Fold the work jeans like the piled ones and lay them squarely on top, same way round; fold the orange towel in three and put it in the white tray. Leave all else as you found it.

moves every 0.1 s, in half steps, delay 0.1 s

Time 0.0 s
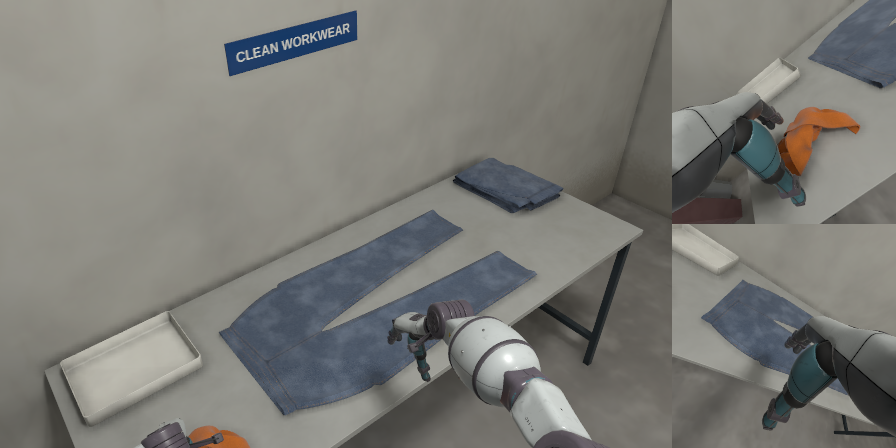C536 R539787496501600500453500588119t521486652i530630654m506630655e586710368 L399811442500600500548500412119t522514652i530370654m506370654e316776356

hold
R500496500 L500496500
R502488499e501488497 L500488500e500512509
R501478497e501476497 L501478497e502518512
R501468497e501464497 L501468497e504508511
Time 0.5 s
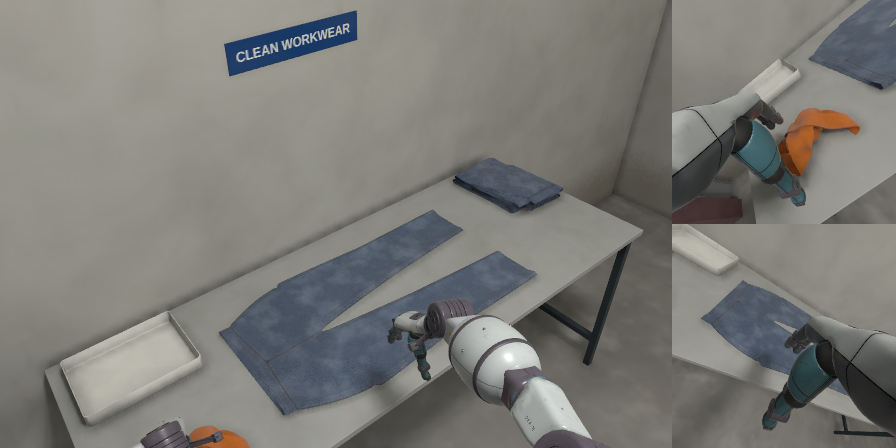C536 R540784496501600500453500588119t521486652i530630654m506630655e586708367 L399809442500600500548500412119t522514652i530370654m506370654e317778357

R501460497e499456498 L501460497e507496508
R502450499e499450498 L502452499e508488507
R500446500e498448496 L500446500501500502500e510484506
R500452500501500502500e499450498 L498450501e509480504
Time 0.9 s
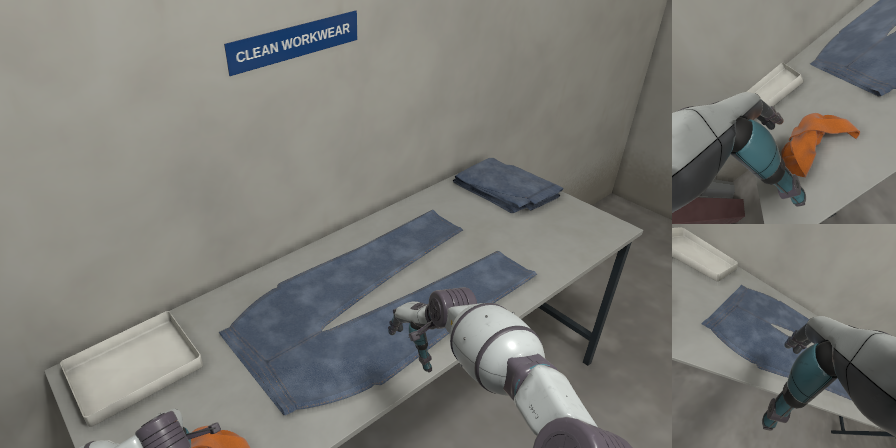C536 R540774496501600500453500588119t521486652i530630654m506630655e586698367 L399799441500600501548501412119t522514652i530370654m506370654e318776359

R500454500e499452498 L500456500e507478501
R500458500e500454500 L500458500e507476501
R500460500e500456500 L501460502500500500500e506474499
R500460500e500456500 L500460500e506476499
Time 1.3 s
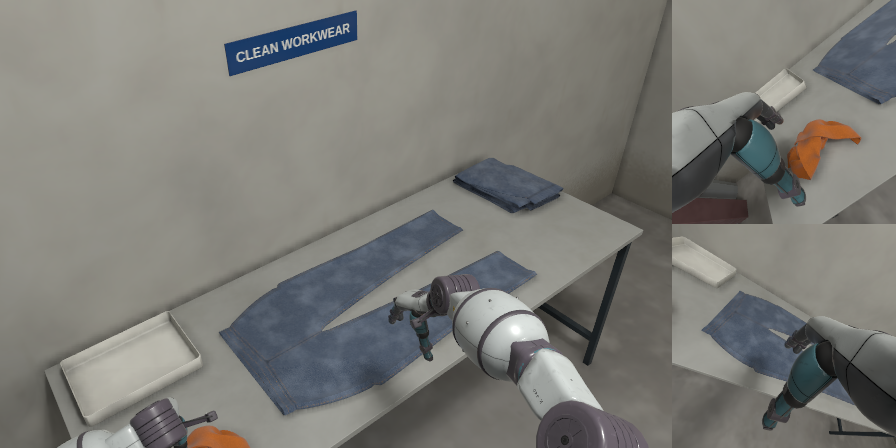C536 R540765495500600501453499588119t521486652i530630654m506630655e586689367 L399789441500600501548501412119t522514652i530370654m506370654e320771359

R500460500e500456500 L500460500e506476499
R498458501e500456500 L500458500e507474501
R498458501e500458500 L501460502e507472501
R501460502e500458500 L500460500e506474499
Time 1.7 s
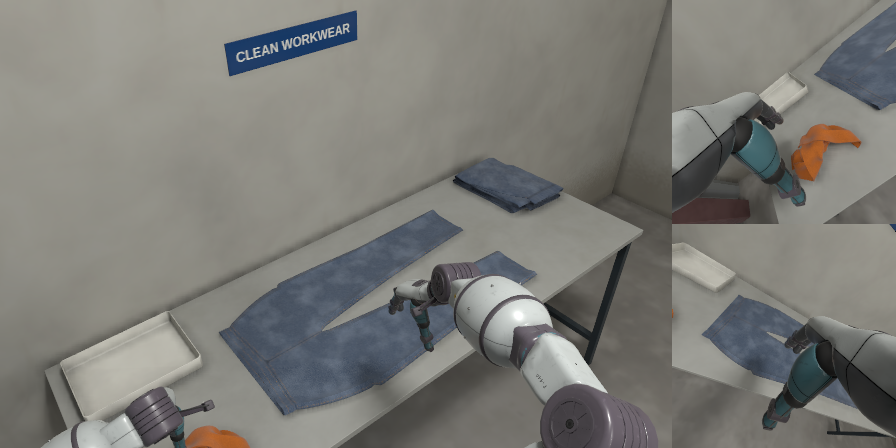C536 R540757496500600501453499588119t521486652i530630654m506630655e586682367 L399782441500600501548501412119t522514652i530370654m506370654e321767359

R500460500e500458500 L500458500e506474499
R500458500e500458500 L500458500e506472499
R500458500e500458500 L500458500e507472501
R500456500e500458500 L498458501e507474501
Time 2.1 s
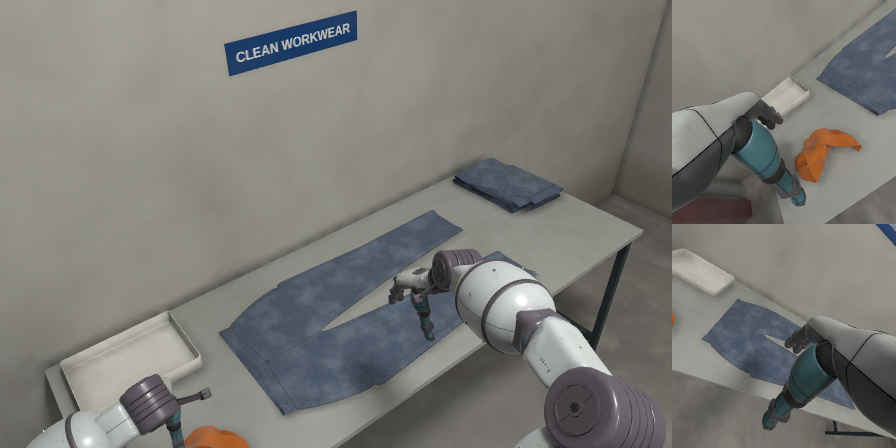C536 R540747496500600501453499588119t521486652i530630654m506630655e586671367 L399772441500600501548501412119t522514652i530370654m506370654e323760359

R500456500e500458500 L499456503e507472501
R501456502e500458500 L500458500e507472501
R501456502e500458500 L500456500e508472502
R500458500e500458500 L500458500e508474502
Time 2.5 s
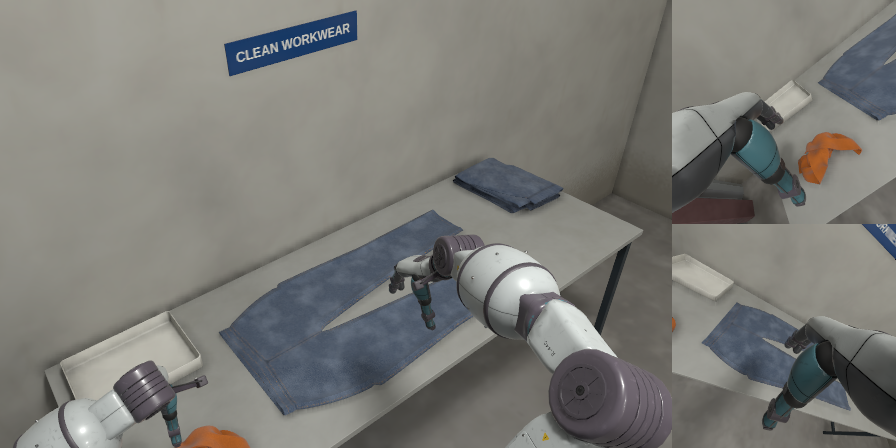C536 R540738496500600501453499588119t521486652i530630654m506630655e586662367 L399763441500600501548501412119t522514652i530370654m506370654e324754359

R500458500e498456501 L500456500e508474502
R498456501e498456501 L500458500e508474502
R498456501e498456501 L500456500e509476504
R500460500e498458501 L500462500e509480504
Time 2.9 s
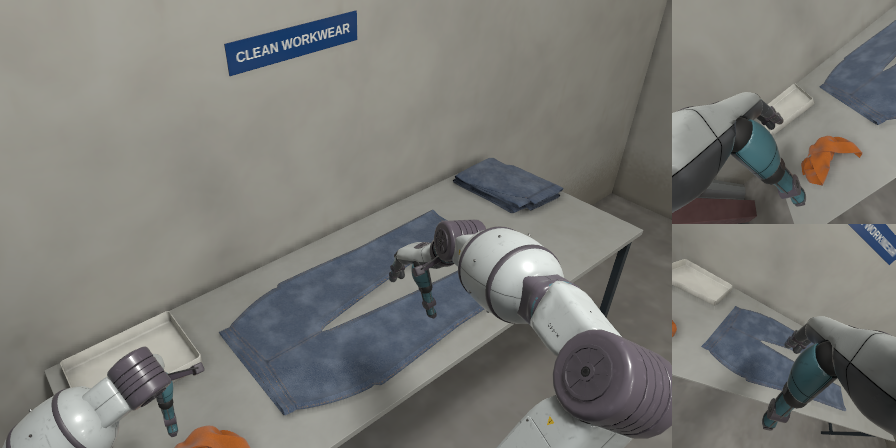C536 R540730496500600501453499588119t521486652i530630654m506630655e585655367 L399755441500600501548501412119t522514652i530370654m506370654e325750360

R500468500e501460502 L501468502e508484502
R498478501499500498500e501464506 L499478503e508492502
R499488503e501478506 L498490501499500498500e509508504
R499498503e499492503 L498500501e506516506
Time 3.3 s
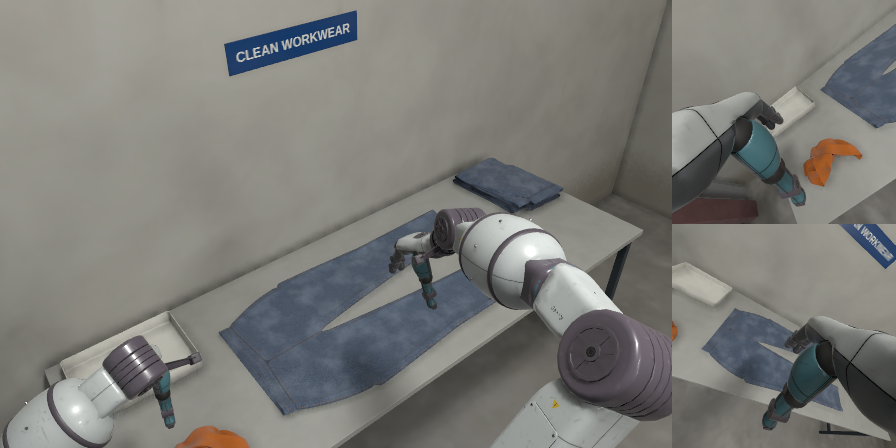C536 R539724496501600500453500588119t521486652i530630654m506630655e585647367 L399749441500600501548501412119t522514652i530370654m506370654e327746360

L498502501
R500498500
hold
hold
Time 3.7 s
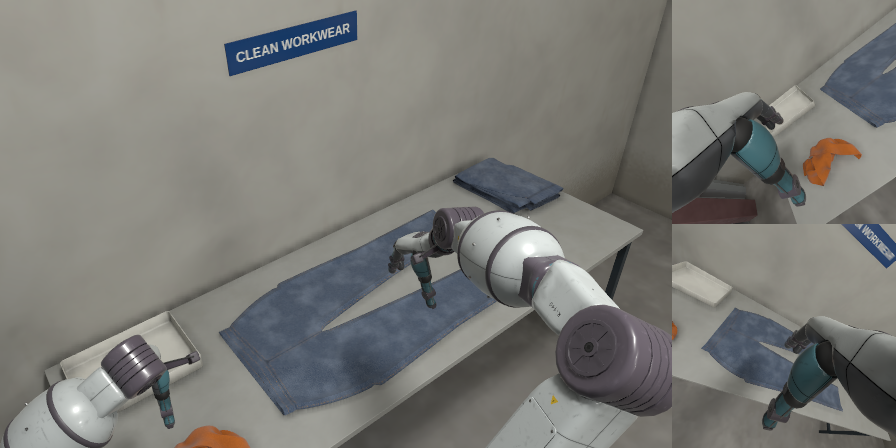C536 R539724496501600500453500588119t521486652i530630654m506630655e585646368 L399749442500600500548500412119t522514652i530370654m506370654e328749361

hold
B500499500
R500500500 B501497500
B502495501
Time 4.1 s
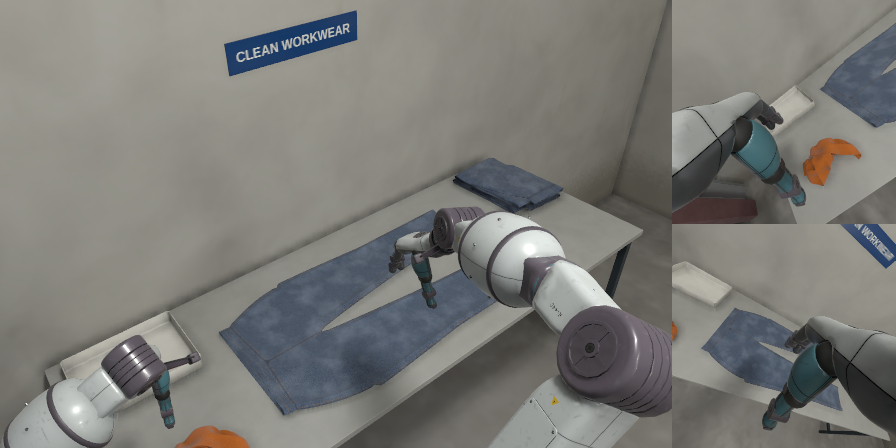C536 R539724496501600500453500588119t521486652i530630654m506630655e586646368 L399749442500600500548500412119t522514652i530370654m506370654e328749361

B502493501
B503492501
B503490500
B504488501
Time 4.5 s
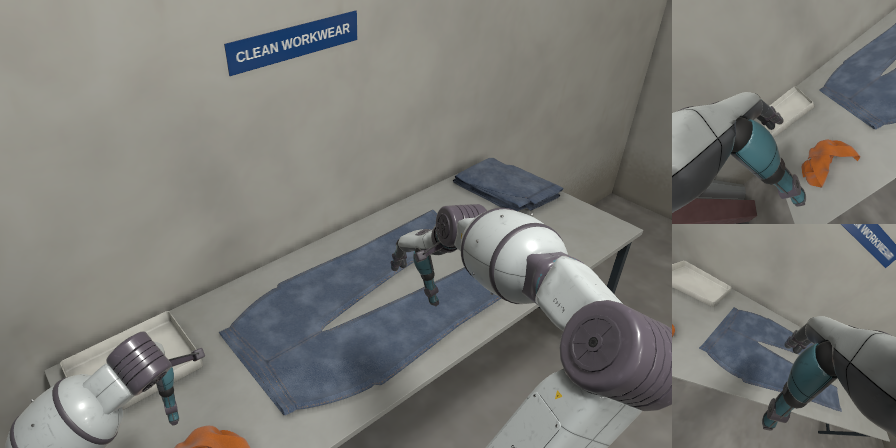C536 R542724499501600500453500588119t521486652i530630654m506630655e588646371 L401749444500600500548500412119t522514652i530370654m506370654e330749364

B504487501
B505485502
B505483501
B506481502
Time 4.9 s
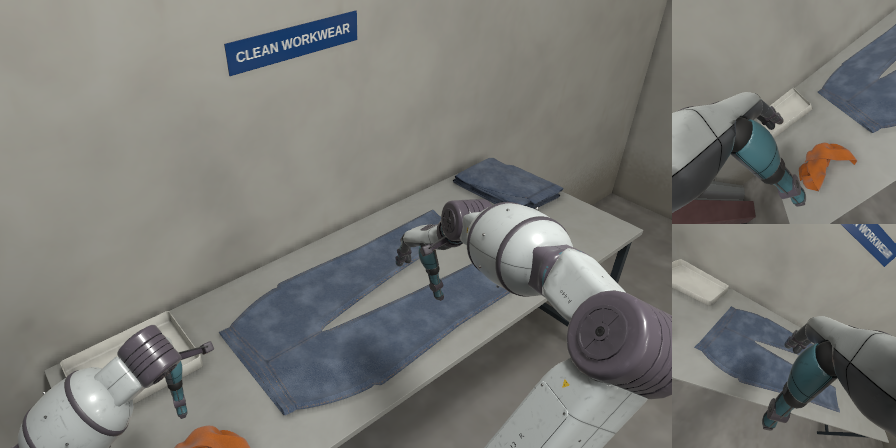C536 R545724504501600500452500588119t521486652i530630654m506630655e592646376 L405749448500600500548500412119t522514652i530370654m506370654e335749368

B506480502
B507479502
B507477502
B508476502
